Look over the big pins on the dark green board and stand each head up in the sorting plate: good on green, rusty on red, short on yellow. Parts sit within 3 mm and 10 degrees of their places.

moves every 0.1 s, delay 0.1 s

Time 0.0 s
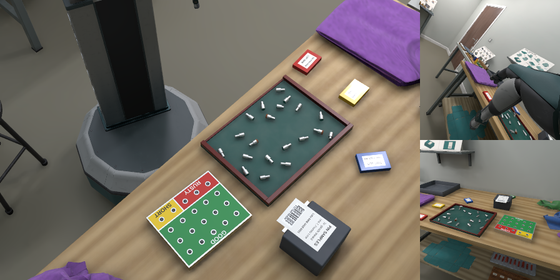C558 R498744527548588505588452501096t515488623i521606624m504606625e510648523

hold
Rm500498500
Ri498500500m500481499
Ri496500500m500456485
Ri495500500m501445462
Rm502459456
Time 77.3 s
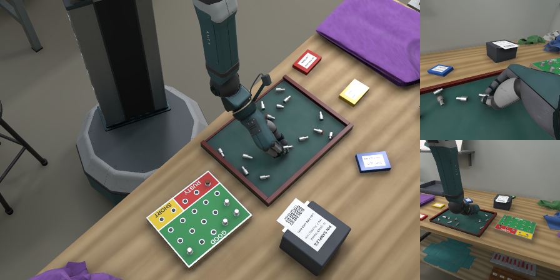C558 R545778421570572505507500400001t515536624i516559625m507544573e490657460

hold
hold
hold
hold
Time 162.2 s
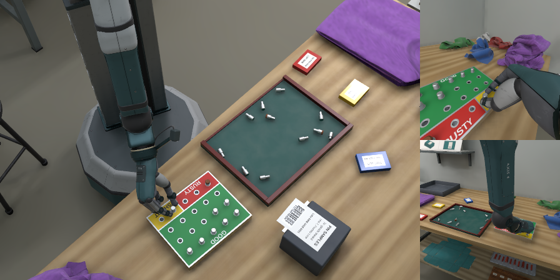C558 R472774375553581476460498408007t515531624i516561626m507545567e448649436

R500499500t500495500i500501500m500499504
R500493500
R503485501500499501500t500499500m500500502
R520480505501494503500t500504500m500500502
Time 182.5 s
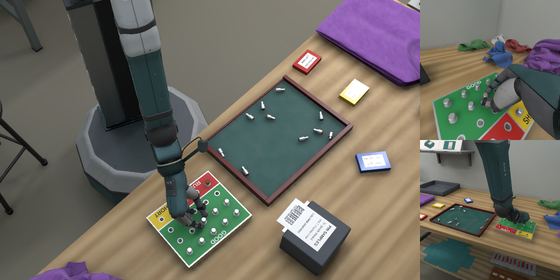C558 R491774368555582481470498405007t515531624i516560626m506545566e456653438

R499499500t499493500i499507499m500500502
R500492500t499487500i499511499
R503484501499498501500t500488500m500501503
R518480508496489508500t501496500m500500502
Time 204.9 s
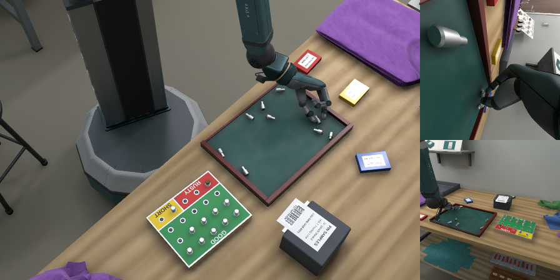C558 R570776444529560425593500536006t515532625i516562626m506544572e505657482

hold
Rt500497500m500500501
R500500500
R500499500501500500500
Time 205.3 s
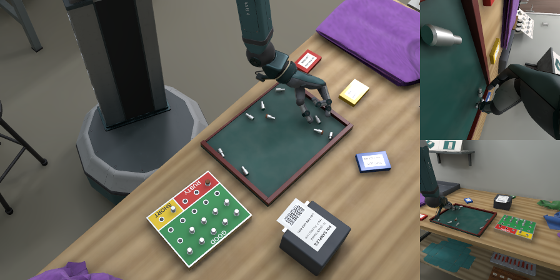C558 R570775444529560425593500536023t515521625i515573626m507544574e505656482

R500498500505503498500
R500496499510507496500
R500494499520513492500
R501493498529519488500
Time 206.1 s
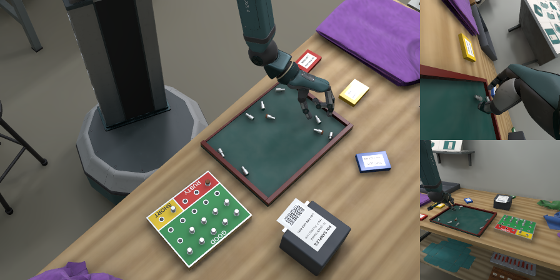C558 R570773444524589461594468486023t515520625i515573626m507544574e504651480

R497499497538529483500
R497500497538529483500
R496502497537530483500
R495503498537530483500
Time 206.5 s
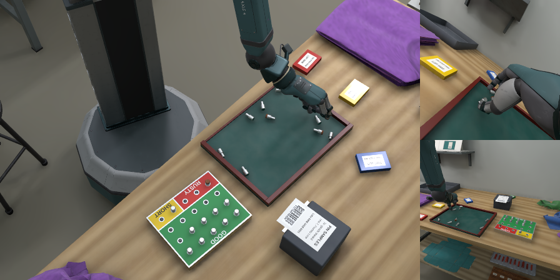C558 R569773445538592498569470434023t515520625i515573626m507544574e502650477

R495504498534528484500
R496505498529524486500
R497504499519516490500
R498503499510509495500
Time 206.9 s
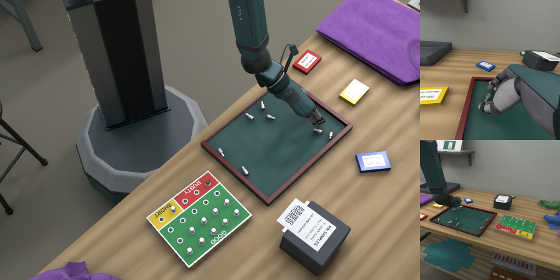C558 R569774445560578519535496406023t515520625i515573626m507544574e501652475

hold
R499501499501501499500
R500500500
hold
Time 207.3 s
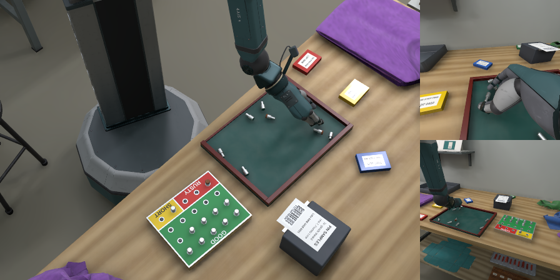C558 R568775445563575520530500405023t515520625i515573626m507544574e501654475

R500500499
R501504496
R502508494
R501509495500500500500
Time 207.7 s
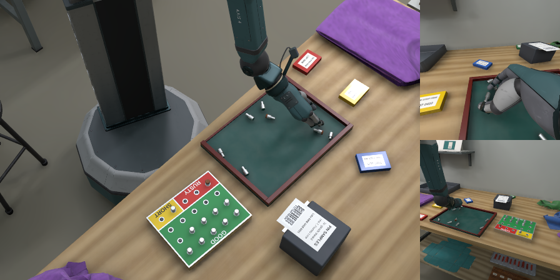C558 R569776444563575520530500405023t515520625i515573626m507544574e501654475

R500508498
R500504500500500500500
R500501500
Rt499500499
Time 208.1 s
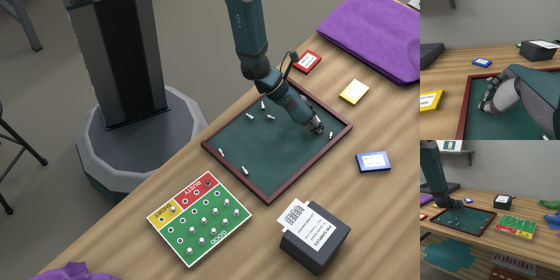C558 R569778444563575520530500405023t516521625i515573626m507544574e501658475

hold
Rt499507500i500493500
Rt500505500
Ri500493499
Rt499505500i500493500
Ri500494500
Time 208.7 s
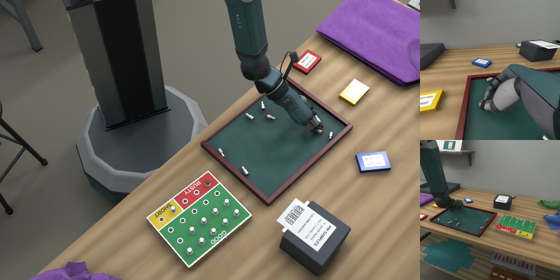C558 R569778444563575520530500405016t516525624i515567626m507544574e501658474

Rt499500500i500499500
R500501500500499502500t500500499i500499499m500500499
R502500500497495508500
R503499500494489515500
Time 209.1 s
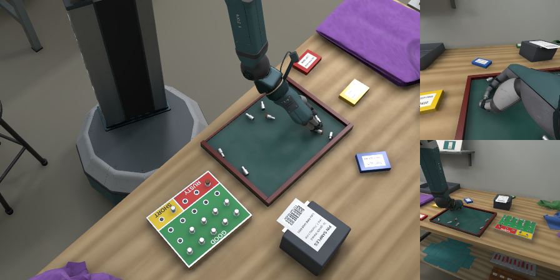C558 R569778444563575520530500405014t516526625i515565626m507544574e501657474

R505498500490481522500
R506498501486474526500m500499499
R506498501483469526500
R504498502482466523500
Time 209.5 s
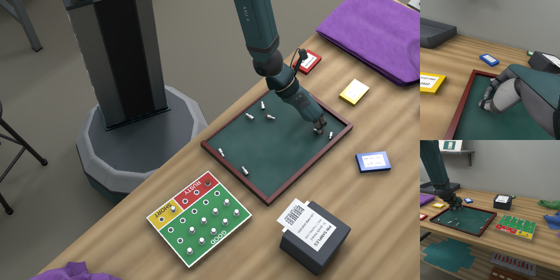C558 R570778444535592520552499415014t517525624i515565625m507544573e501652475

R504499503480465519500t498501500
R504499504479464515500
R502500505477464512500
R501501505476465509500t500501500
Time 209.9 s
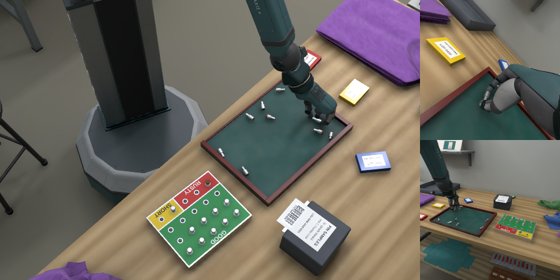C558 R570778444501600501586499450014t515525624i515565625m507543572e502650477

R500501505474466506500
R499502506473468504500
R498502505477474502500
R498502503483483500500t501501500
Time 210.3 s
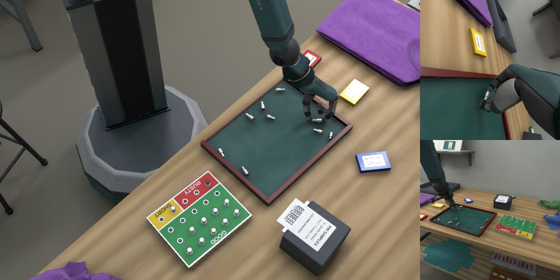C558 R570778444499593464600499496014t515525624i515565625m507543572e504650480

R499502502490491499500
R500501501
hold
hold
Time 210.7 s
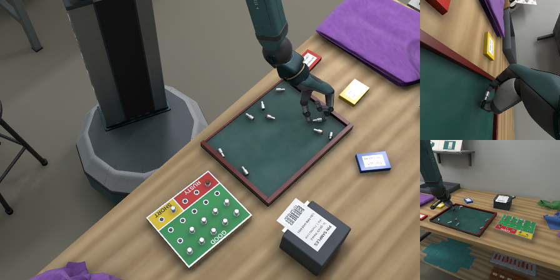C558 R570778445507586450599500513014t515525624i515565625m507543572e504651481

R500500500
R500498500t499500500i500501500
R500493500t500498500i500502500
R500487500t500495500i500505500
R500489501i500507500
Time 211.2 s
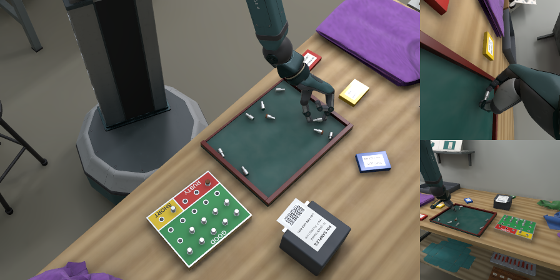C558 R570777445506586450599500513015t515525624i515566625m507543572e504650481

Rt500497500m500500501
R500500500
Rm500500502
R500500500501501500500t500506500i500495500
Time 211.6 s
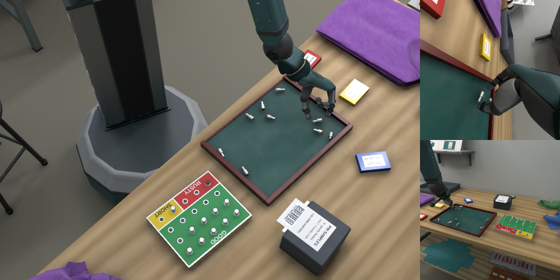C558 R570774445507586450599500513022t515521624i515573625m507543573e504647481

R500499499503504498500
R500497499507509495500i500495500
R500496497514517489500t500504500i500495500
R500496496521525484500t500501500i500498500
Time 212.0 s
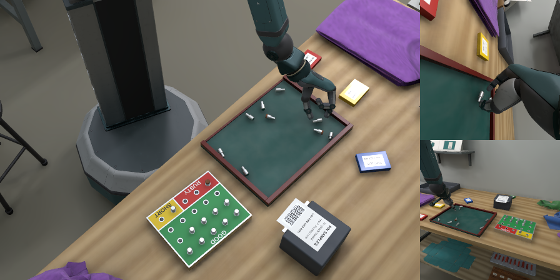C558 R570774445506589454600496507015t515526624i515568626m507543574e504647481

R499497495526530481500i500498500m500500499
R498499495528532479500t500501500i500498500m499500500
R497500496529532477500m500500499
R497501496530532476500
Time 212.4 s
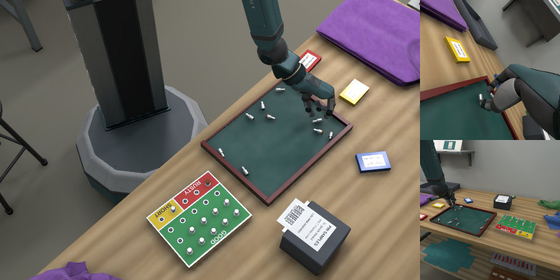C558 R570773444517597481590477463012t515527624i515565626m507543574e503648478

R496502496531531475500t500502500m500501500
R496503496531530475500
R495504497531529474500t500501500
R496505497531527475500m500500501
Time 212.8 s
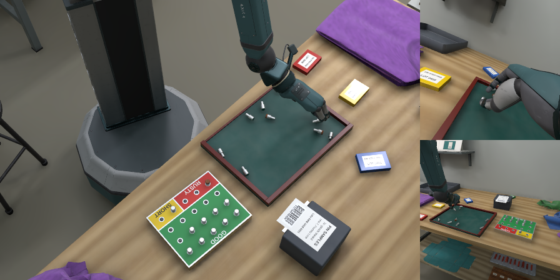C558 R570773444547588508555478420010t515529624i515564626m506544574e502652475

R496506498525521479500
R498505498517514486500
R499507499508507493500
R499509499
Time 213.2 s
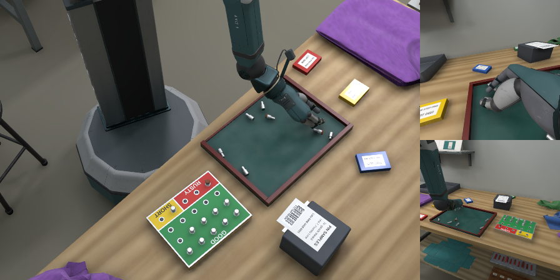C558 R570775444574565517524498403010t515529624i515564626m506544574e501659475

R499509500
R499507500500500500500
R500504500
hold
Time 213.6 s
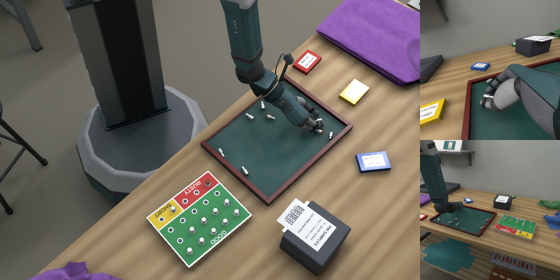C558 R570778444576563517522500402010t515529624i515564626m506544574e500663475

hold
hold
Rt500505500i501494500
hold
Rt500505500i501494500
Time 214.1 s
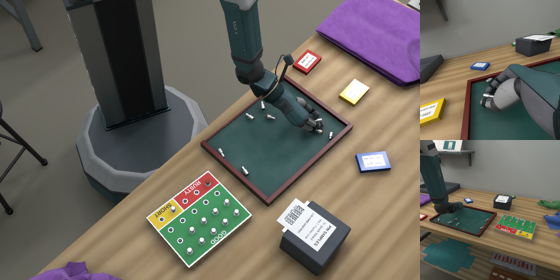C558 R570778443576563517522500402006t515531624i516561626m506544574e500663475

Rt500505500i500494500
Rt500505500i500494500
Rt500501499i500498499m500500499
R501499500499498504500
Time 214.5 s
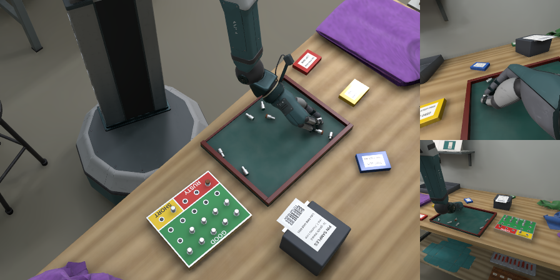C558 R570778443576563517522500402001t515535625i516557627m506544574e500663475

R502498500496494512500m500500498
R504497500493488522500
R505497499489481529500t500501500
R506496500486475531500
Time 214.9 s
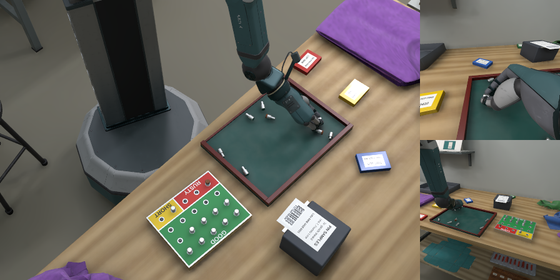C558 R570778443559578520533499406002t516534624i516557626m506544573e501658475

R506497501484471529500t499501500
R506498502483468525500t498501500
R505498502481466521500
R504499503480465518500
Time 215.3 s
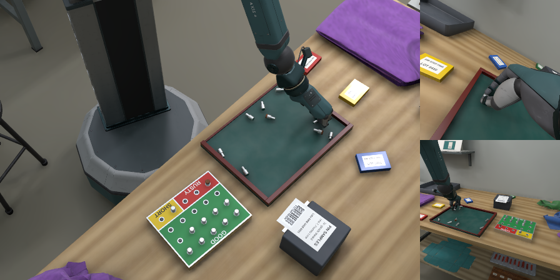C558 R571778444516598515569499428002t516534624i516557626m506544573e502651476

R503500504479464515500
R502500505477464511500
R501501506475465508500
R500501506473466506500
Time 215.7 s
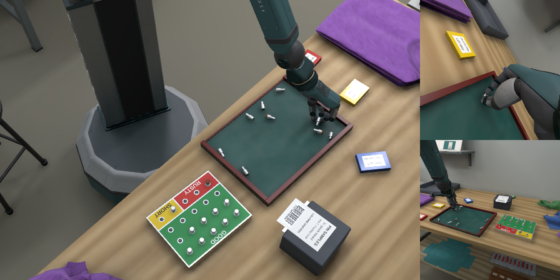C558 R571778444496599486596499470002t514533625i516557626m506544573e503651478

R498502506471467503500
R497503506469469499500t501502500
R496505506467472496500
R496505505469478494500
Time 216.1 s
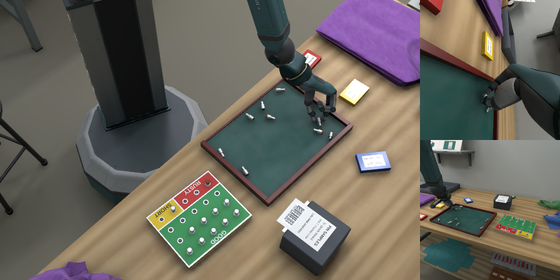C558 R571778445509584447599499516002t514534625i516557626m506544573e504651481

R496504503475484494500
R497503501484491495500
hold
hold
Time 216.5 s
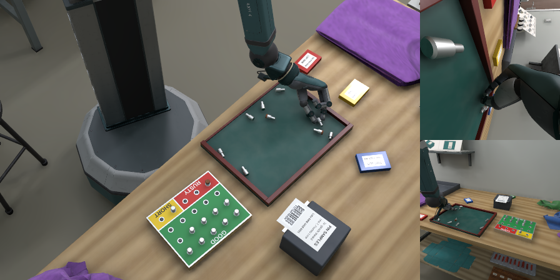C558 R570779445527563428594500535002t515534625i516558626m506544573e505658483

R500500500500500500500
hold
R500501500500500499500t500501500i500499500
R500502500500501496500t500501500i500501500
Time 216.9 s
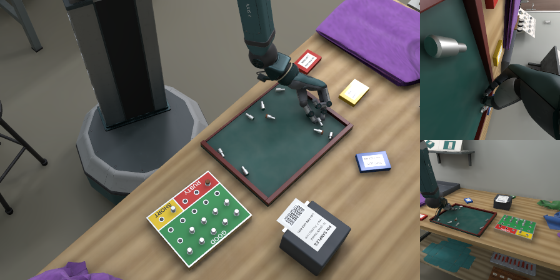C558 R571778445527563427594500535002t515534625i516558626m506544573e505658483

R499503500500501496500t500498500i500502500
Rt501496500i500504500
Rt501496500
hold
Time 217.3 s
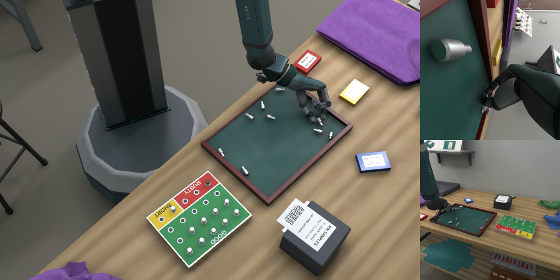C558 R570779445529562427594496534004t514532625i516559625m506544573e505660483

hold
Rt501507500i500496501m500500502
hold
Rt502507500i501495500
Rt502503499i501495498
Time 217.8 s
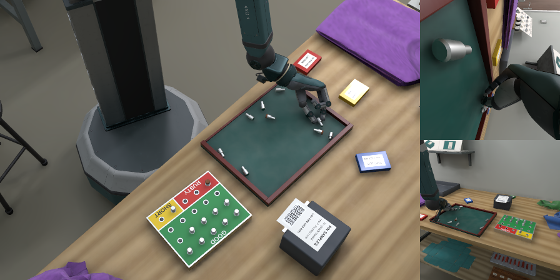C558 R570779445529562427594496535002t514534625i516558626m506544574e505660483

Rt502507497i502492497m500500499
Rt502511496i502488496m500500497
Rt502512496i502487495
Ri502487496m500500497
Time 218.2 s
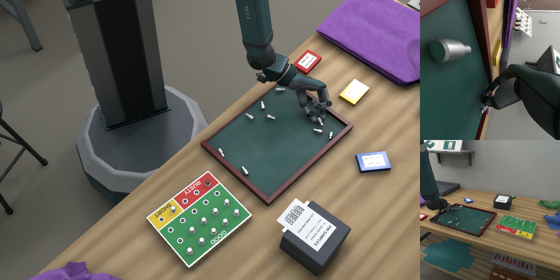C558 R571779445529562427594496535000t514535624i516557626m506544573e505660483

Rm500500497
Rm500500497
hold
R500500499m500500497
R500496499
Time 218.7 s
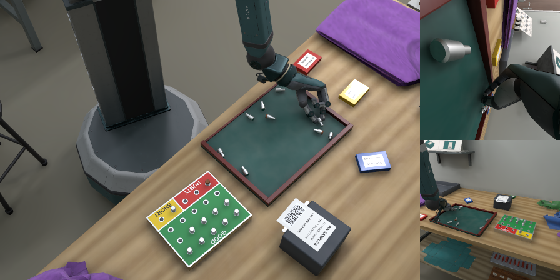C558 R571779445529562427594496535000t514536624i516557626m507544569e505660483

R500490499501501500500
R500484499502501499500t501508498i501491497m500500497
R500480499508505497500t501505499i501494498
R503477497518511493500m500500499
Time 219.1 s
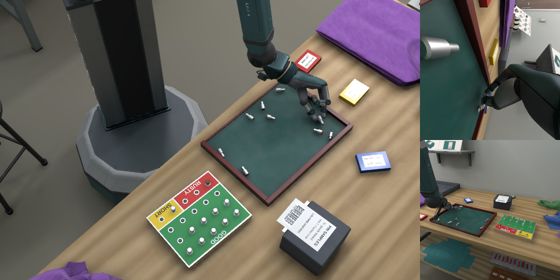C558 R570775445529563428594496534000t514535624i516557626m507544566e505656482

R504478496526517491500m500500501
R503481495530520489500t501507498
R503483494531522488500
R502486493531522488500
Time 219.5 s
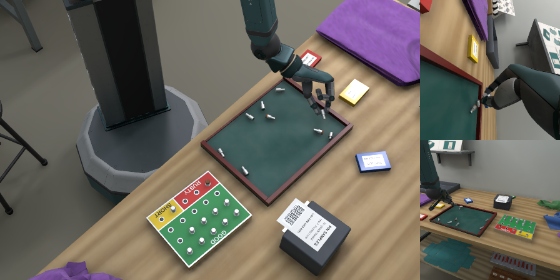C558 R572767445524580445597477509001t514534625i516556626m507544565e504647481

R501488492531523488500
R501490491530523488500m500500501
R500492491530524488500
R499493491529524487500
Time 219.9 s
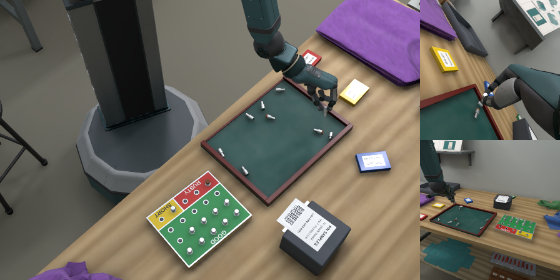C558 R572763443526593476588467466001t514535625i516557626m507544566e502642478

R495495485528525487500i501493498
R488497475527527487500
R480498462524528488500t500508498i501492497m500500499
R472500451520527489500t501509498i502491497
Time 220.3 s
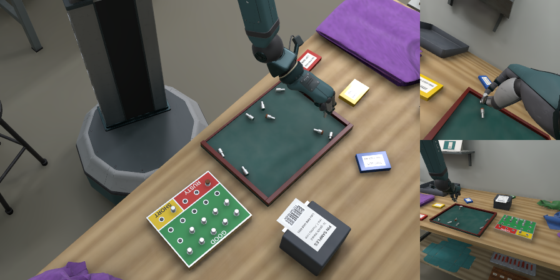C558 R571761438539592502563475426001t514535625i516557626m507544567e500640474

R465501444516526491500t501508498i501492498m500500498
R459502442513524492500t501507498i501494498
R456502442510522493500t501508498i501492498
R453502443507520494500t501509497i501491497
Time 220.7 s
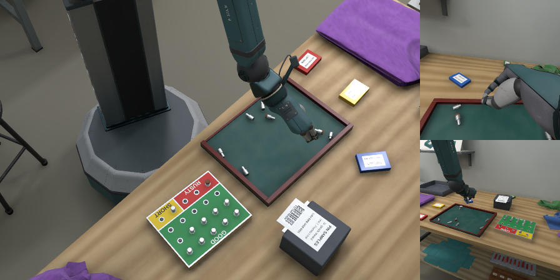C558 R559761417554584507528490405001t514535625i516557626m507544565e492641464

R451502446505518495500t502510497i502490497m500501499
R449502448504517497500t502511497i502489496
R447503451503515498500t502510497i502490496m500501499
R445503453501514499500t501511497m500500499
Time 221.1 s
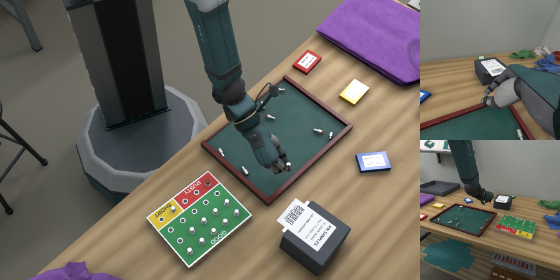C558 R540762395561579499502498400001t514535625i516556626m507545564e482643453

R443503455500513499500t501510497i501491497
R442502457499512500500t501509497i501492497
R440503460500512501500t502510497i501491497
R438504463500512500500t502509497
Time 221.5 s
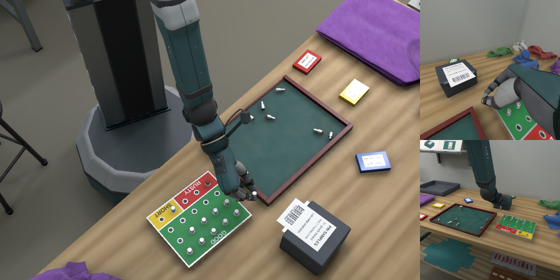C558 R518763377561579489483499401001t514535625i516556626m507545563e470644445

R436505466500512500500t501508498i501493498
R435506468500512500500i501492497
R439508472500511500500m500500501
R445512477499510500500t501507498i501493498
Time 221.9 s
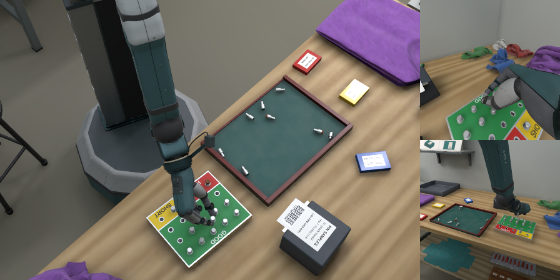C558 R493765363558579479467499406001t514535625i516557626m507545563e457647439

R460514486499507501500t502508498
R479511493t502507498i501494498m500499501
R493508498m500499502
hold
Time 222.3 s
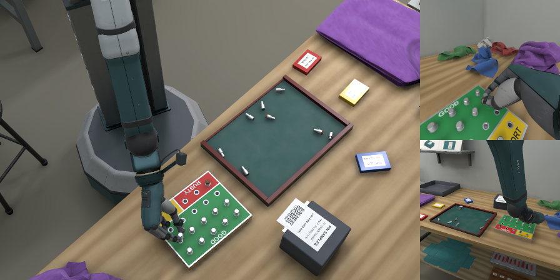C558 R477770356555579473458499409001t514535625i516557626m507545564e448652436

hold
Rm500500501
hold
R500502500
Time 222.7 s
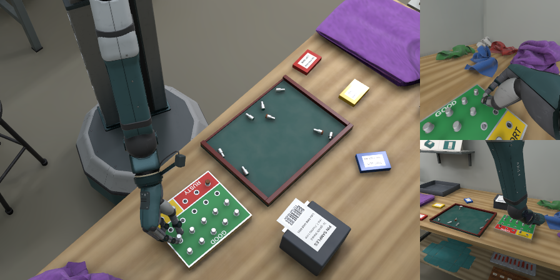C558 R477770356555579473458498409001t514535625i516557626m507544566e448653436

R500505500501501500500
R500505500
hold
R500500500
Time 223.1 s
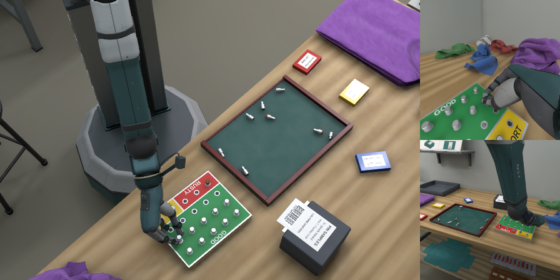C558 R477772356555579473457499410001t514535625i516557626m507544566e448654436

R500500500
R500500500500500500500
R500501500
R500503500
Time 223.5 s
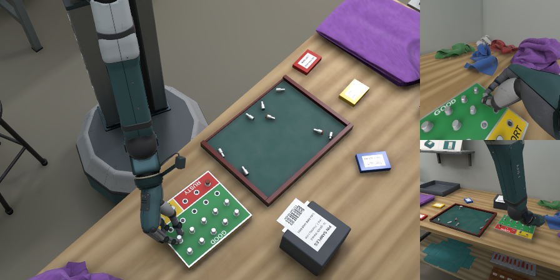C558 R477772356555579473457499410001t514535625i516557626m507544566e448655436

R500505500
R500504500t500506498
R500503500
hold
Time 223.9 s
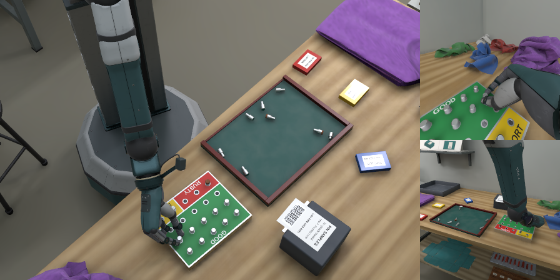C558 R477774356555579473457499410001t514534624i516557626m507544566e448656436

hold
hold
R500501500t500503499i500497499
Rt500501500i500500501
Rt500498500i500502500
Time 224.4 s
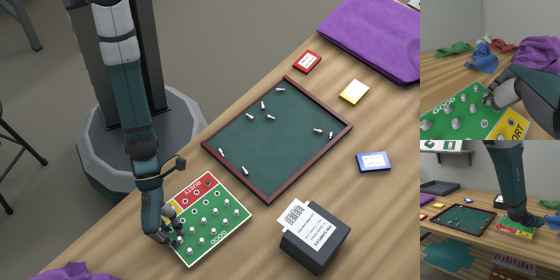C558 R477774356555579473457499410001t514534624i516557626m507544566e448657436

Rt500496500i500504500
Rt500495500i499504499
hold
hold
